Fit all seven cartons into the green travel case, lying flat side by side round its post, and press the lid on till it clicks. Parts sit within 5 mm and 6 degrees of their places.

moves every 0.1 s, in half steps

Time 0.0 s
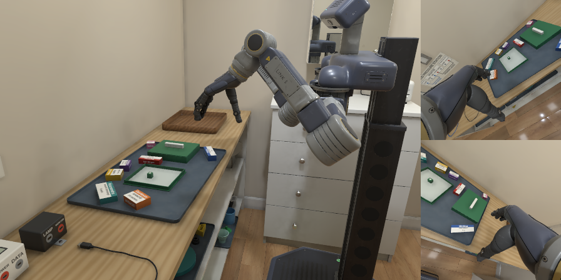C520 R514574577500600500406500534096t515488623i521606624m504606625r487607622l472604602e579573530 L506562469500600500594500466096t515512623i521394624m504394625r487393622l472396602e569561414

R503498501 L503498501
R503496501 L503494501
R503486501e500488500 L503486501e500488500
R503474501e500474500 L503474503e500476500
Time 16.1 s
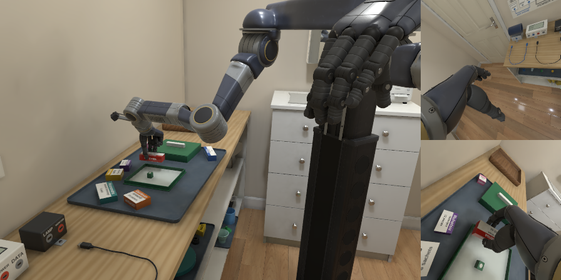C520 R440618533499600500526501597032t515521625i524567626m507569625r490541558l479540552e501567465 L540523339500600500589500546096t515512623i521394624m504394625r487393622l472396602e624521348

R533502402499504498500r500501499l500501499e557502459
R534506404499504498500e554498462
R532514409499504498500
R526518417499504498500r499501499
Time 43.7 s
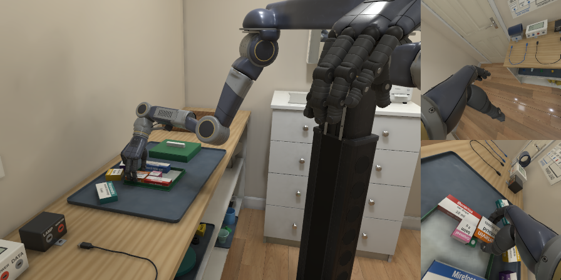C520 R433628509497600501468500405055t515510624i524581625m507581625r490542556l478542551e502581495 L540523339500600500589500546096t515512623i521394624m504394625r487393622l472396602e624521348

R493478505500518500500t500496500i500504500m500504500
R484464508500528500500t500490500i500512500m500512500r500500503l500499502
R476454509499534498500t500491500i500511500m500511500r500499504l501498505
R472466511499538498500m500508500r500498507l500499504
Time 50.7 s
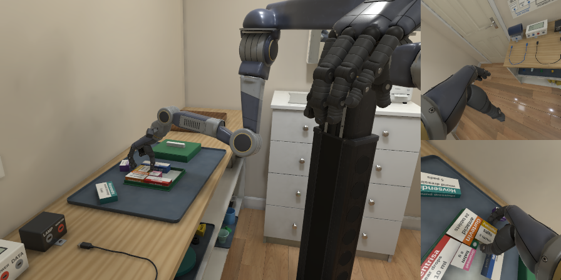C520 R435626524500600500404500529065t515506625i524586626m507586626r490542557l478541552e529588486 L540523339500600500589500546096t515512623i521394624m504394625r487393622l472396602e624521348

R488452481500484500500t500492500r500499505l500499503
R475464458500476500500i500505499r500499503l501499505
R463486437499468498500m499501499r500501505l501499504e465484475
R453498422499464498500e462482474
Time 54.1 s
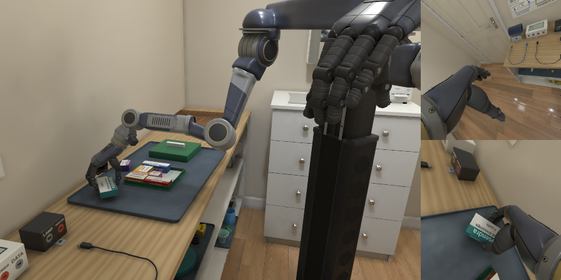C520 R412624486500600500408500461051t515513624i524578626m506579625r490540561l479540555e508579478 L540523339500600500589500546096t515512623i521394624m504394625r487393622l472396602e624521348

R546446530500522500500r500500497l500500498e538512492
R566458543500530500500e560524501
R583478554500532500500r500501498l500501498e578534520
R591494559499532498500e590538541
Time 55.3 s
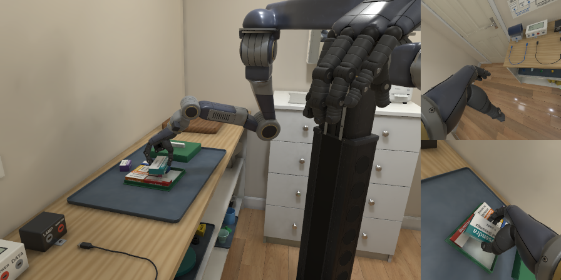C520 R456618514500600501401499517051t515513624i524578626m506579625r490542556l478542551e553587529 L540523339500600500589500546096t515512623i521394624m504394625r487393622l472396602e623521348

R564520540498528501500
R544516526497522499500
R520510514499512498500
R506504504
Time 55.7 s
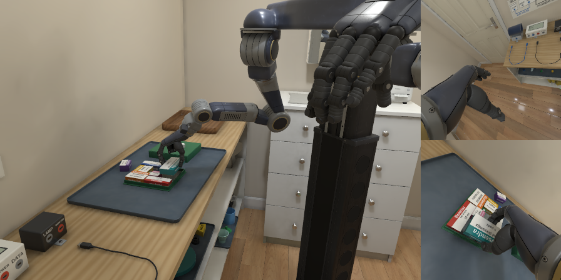C520 R464621518499600500405499530051t515513624i524578626m506579625r490542556l478542551e563581537 L541522339500600500589500546096t515512623i521394624m504394625r487393622l472396602e623521348

hold
hold
R501504502500502500500
R502510499498504501500
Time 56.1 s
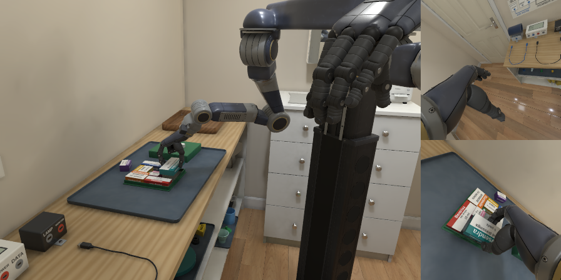C520 R464622518500600500405500531051t515513624i524578626m506579625r490542556l478542551e562581537 L540523339500600500589500546096t515512623i521394624m504394625r487393622l472396602e623521348

R502518499
R500522500500502500500
R496516500
R490510497
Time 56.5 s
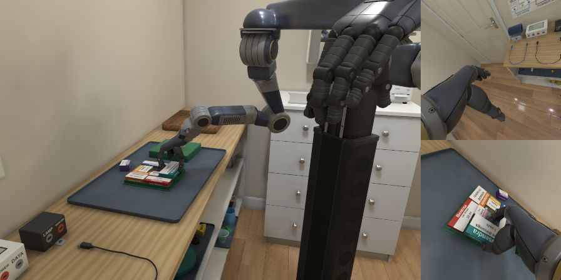C520 R463625518500600500405500533051t515513624i524578626m506579625r490542556l478542551e562582536 L540523339500600500589500546096t515512623i521394624m504394625r488393622l472396602e623521348

R493510498
R500514500
R505514502
R506512504
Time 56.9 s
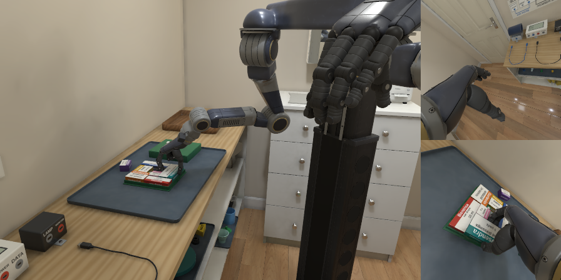C520 R463628517500600500405500532051t515513624i524578626m506579625r490542556l478542551e562582536 L540523339500600500589500546096t515512623i521394624m504394625r487393622l472396602e623521348

R504506505t502512499r500501499
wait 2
Rt501509499i499495499m500496499
R501500502t500503500i500498500m500499500
Rt500499500i500501500m500501500
R501496502t500498500i500502500m500502500
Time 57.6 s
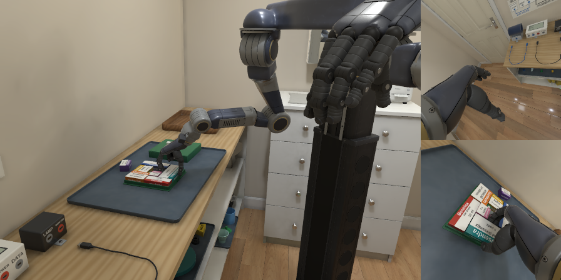C520 R463629518500600500405500532053t515512624i524579626m506580625r490543556l478542551e562582536 L540523339500600500589500546096t515512623i521394624m504394625r487393622l472396602e623521348

R501488502t500497500i500503500m500503500
R497478503500504500500t500496500i500504500m500504500e494502500
R486460508500516500500t500489500i500512500m500512500r500498504l500499502
R473446513500528500500i500512500m500511500l501498505
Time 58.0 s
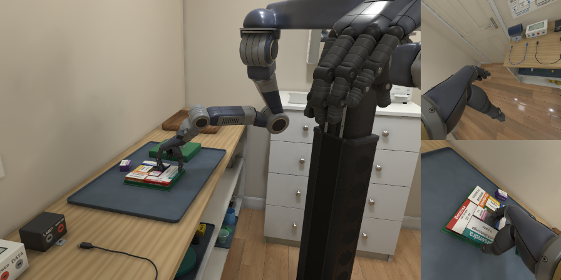C520 R461624518500600500407500537065t515506625i524585626m506586626r490542557l478541552e560583534 L541522339500600500589500546096t515512623i521394624m504394625r488393622l472396602e623521348

R458458520500534500500m500508500r500498507l500499504
R449480524500536500500t500498500
R445494525500538500500r500500504l500500502
R443500526500538500500r500500502
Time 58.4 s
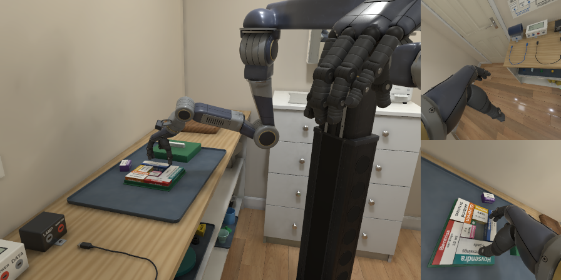C520 R451618523500600500421500561079t515499624i524594626m506594626r490540563l478540556e547591512 L540523339500600500589500546096t515512623i521394624m504394625r487393622l472396602e623521348

R444500528500536500500r500500502
R444500528503536501500r500500502l500500502
R442500528503538501500
R440500529503538501500
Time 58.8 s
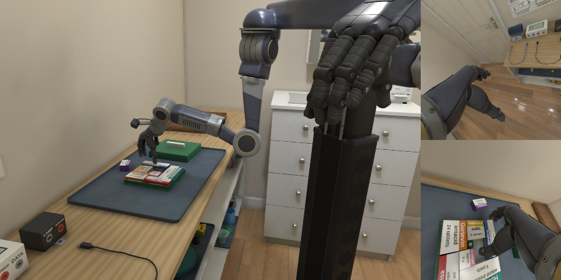C520 R439618528500600499440501580079t515499624i524594626m506594626r490540566l478540558e528589488 L540523339500600500589500546096t515512623i521394624m504394625r487393622l472396602e624521348

R440498529501538502500l501500501
R440500529501536502500
R442502528503536501500l501499501
R442504528503538501500
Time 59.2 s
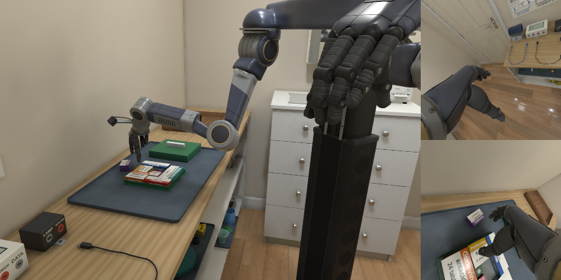C520 R426619534500600500465500594079t515499624i524594626m506594626r490540566l479539559e508580480 L540523339500600500589500546096t515512623i521394624m504394625r488393622l472396602e624521348

R445510525501538502500
R451516523500536500500
R466514517500530500500
R479510512501522502500
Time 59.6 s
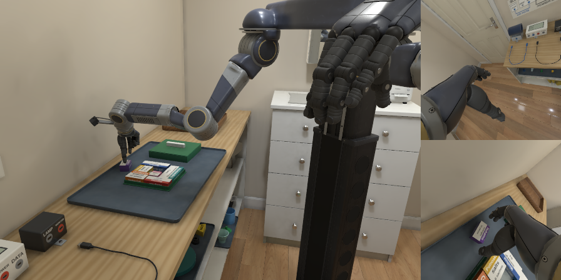C520 R415621538500600500491500600079t515499624i524594626m506594626r490540566l479539560e492571483 L540523339500600500589500546096t515512623i521394624m504394625r487393622l472396602e624521348

R492506507501512502500
hold
hold
hold
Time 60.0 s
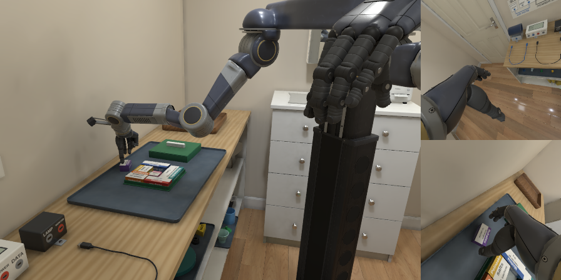C520 R414622539500600500496500600079t515499624i524594626m506594626r490540566l479539560e490569484 L540522339500600500589500546096t515512623i521394624m504394625r487393622l472396602e624521348

hold
hold
R502500499
hold
R502500499
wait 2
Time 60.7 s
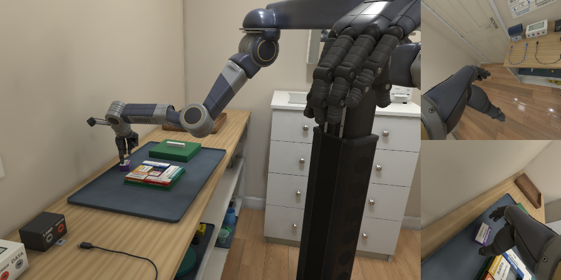C520 R414622539500600500496500600079t515499624i524594626m506594626r490540566l479539560e490569484 L540523339500600500589500546096t515512623i521394624m504394625r487393622l472396602e624521348

hold
R501512504t500504500i500496500m500495500
R501522504
R501526504t500504500i500496500m500495500
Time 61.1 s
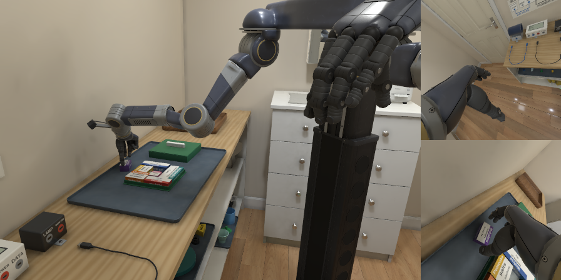C520 R414625539500600500496500600072t515503624i524590626m506589626r490540566l479539560e490570485 L540523339500600500589500546096t515512623i521394624m504394625r487393622l472396602e624521348

R501522502t500504500i500496500m500495500
R503518501t500504500i500496500m500495500
R501512504t500504500i500496500m500495500
Rt500504500i500496500m500495500
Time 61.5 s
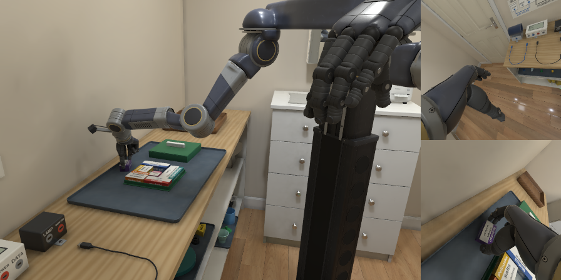C520 R414629539500600500496500600062t515507624i524586626m506583626r490540566l479539560e490570486 L540523339500600500589500546096t515512623i521394624m504394625r488393622l472396602e624521348

R503502501t500504500i500496500m500495500
R502502499t500504500i500495500m500495500
Rt500504500i500495500m500495500
Rt500504500i500495500m500499500
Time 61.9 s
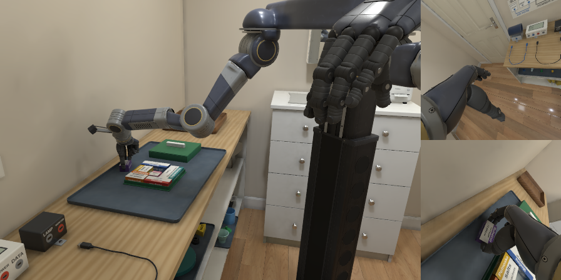C520 R414629539500600500496500600054t515511625i524580626m506579626r490540566l479539560e490570486 L540523339500600500589500546096t515512623i521394624m504394625r487393622l472396602e624521348

R501498502t500499500i500495500
Rt500501500i500499500m500498500
Rt500506500i499498500m500496499r500500499l500500499
R503490501t501512499i499497499m500494498r500500497l500500497
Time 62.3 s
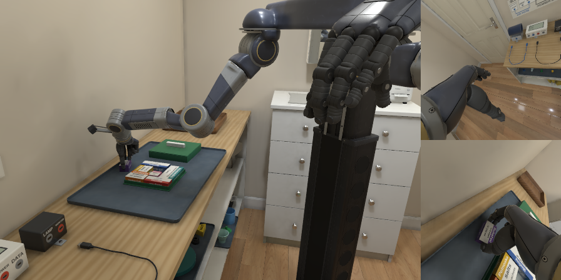C520 R414629539500600500496500600053t515511625i524578626m506578626r490540566l479539559e490570486 L540523339500600500589500546096t515512623i521394624m504394625r487393622l472396602e624521348

R504476500500496500500t501513499i499496499l501500497
R512456498500482500500i500494499m500494499r500500497
R522442491499472498500r500500497l501501497e534516470
R531446486500466500500t500511499e544522470
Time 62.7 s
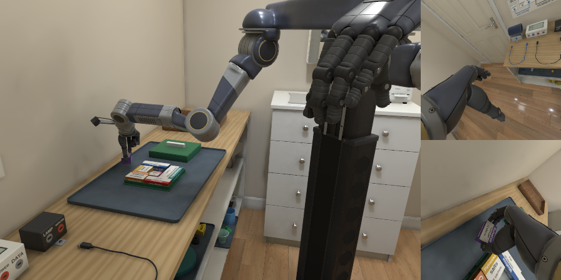C520 R417619537500600500481500598051t515512624i524578625m506578625r490540562l479540555e494572482 L540523339500600500589500546096t515512623i521394624m504394625r488393622l472396602e624521348

R539460483500462500500r500500497l500500498
R543480484500462500500r500500497l500500498
R543494484499464498500
R543500484499462498500r500501497l500501498
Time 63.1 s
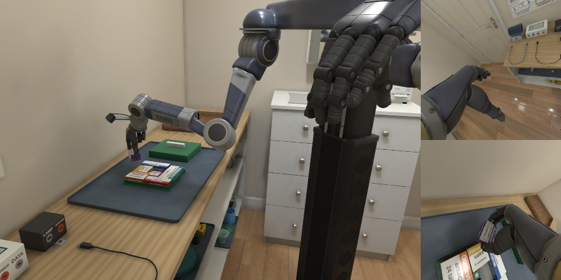C520 R426615533500600500454500589051t515512624i524578625m506578625r490540559l479540553e508580480 L541523339500600500589500546096t515512623i521394624m504394625r488393622l472396602e624521348

R542500482498462501500
R543500484498464501500
R543500484500464500500r499501499l500501499
R542500482500462500500
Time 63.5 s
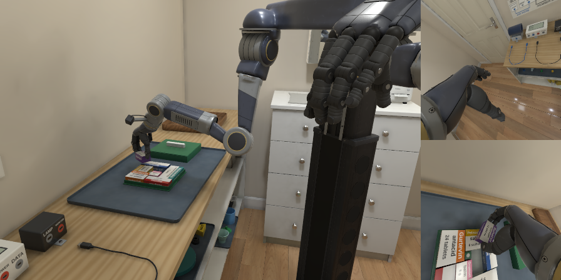C520 R435615529500600501431499573051t515512624i524578625m506578625r490541557l479541551e523587486 L540523339500600500589500546096t515512623i521394624m504394625r487393622l472396602e624521348

R540500482499462498500
R541502484499462498500r500502499
R543504484498464501500
R540512482498464501500
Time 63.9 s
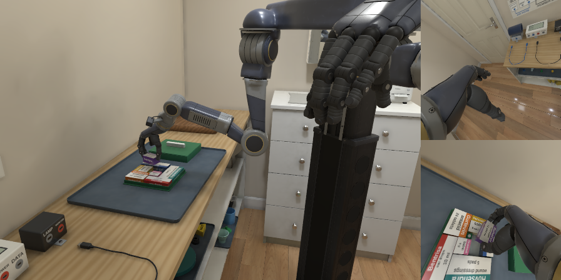C520 R444616525500600501414499551051t515512624i524578625m506578625r490543556l478541551e538591499 L540523339500600500589500546096t515512623i521394624m504394625r487393622l472396602e624521348

R535518485497464499500
R526518490499468498500
R518512495500476500500
R509506496498488501500
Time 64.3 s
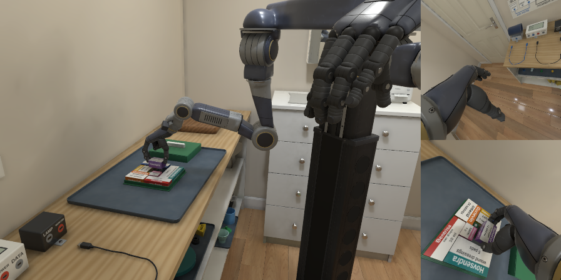C520 R449619523500600501405500531051t515512624i524578625m506578625r490543556l478541551e548591513 L540522339500600500589500546096t515512623i521394624m504394625r487393622l472396602e623521348

hold
R501500502
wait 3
R501500504
hold
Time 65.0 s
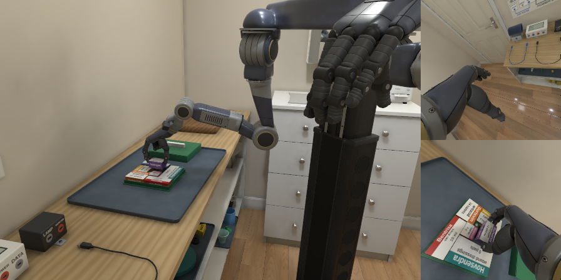C520 R449619522500600500405500531051t515512624i524578625m506578625r490543556l478541551e549591514 L540523339500600500589500546096t515512623i521394624m504394625r488393622l472396602e623521348

R501498504
hold
hold
R501500502
R501504502502498499500
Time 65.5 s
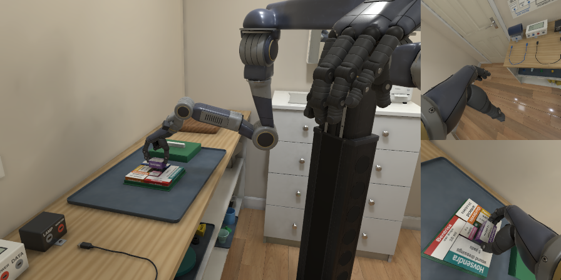C520 R449619523500600500405500531051t515512624i524578625m506578625r490543556l478541551e549591514 L540523339500600500589500546096t515512623i521394624m504394625r487393622l472396602e623521348

R501508502502496499500
R502512499502496499500
R503514501
R501516502
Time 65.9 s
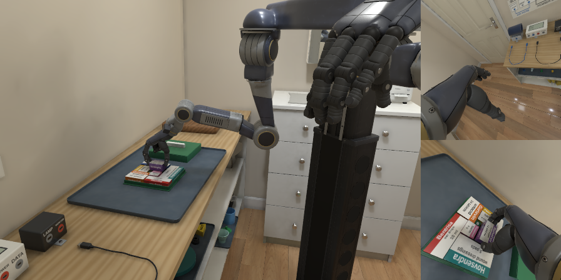C520 R449622523500600501404500529051t515512624i524578625m506578625r490543556l478541551e550591515 L540523339500600500589500546096t515512623i521394624m504394625r488393622l472396602e623521348

R501516502
R501516502
R501516502
R501512502
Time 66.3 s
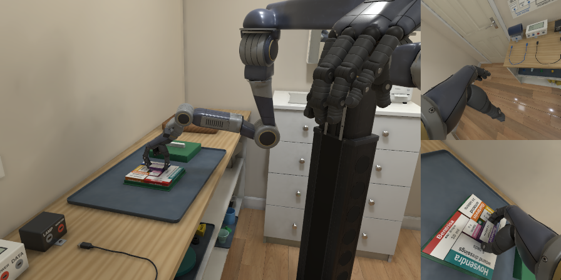C520 R449626523501600501404500529051t515512624i524578625m506578625r490543556l478541551e551590516 L540523339500600500589500546096t515512623i521394624m504394625r487393622l472396602e623521348

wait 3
R501500502t500506500i500497500m500497500
Rt500499500i500499500m500499500
Rt500498500i500502500m500502500
R501498504t500498500i500503500m500503500
R503490507500508500500t500497500i500504500m500505500
